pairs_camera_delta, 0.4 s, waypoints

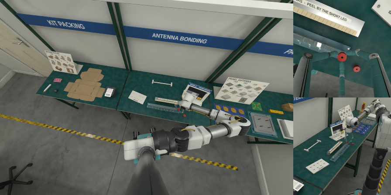R 374 135 1141, 1 41 91, 94 31 -15, 30, tips 0 -21 199, 19 10 199, -19 10 199. Base. Camera 1159, -1 -42 -91

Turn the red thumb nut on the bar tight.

position x=+0 y=+0 z=-1 rotation rx=-0.3 ry=-19.0 rz=-41.5 grip=+4 thumb thumb_x=+0 thumb_y=-2 thumb_z=+1 index index_x=+2 index_y=+1 index_z=+1 middle middle_x=-1 middle_y=+1 middle_z=+1 | base forward=+0 left=+0 turn_left=+0.0
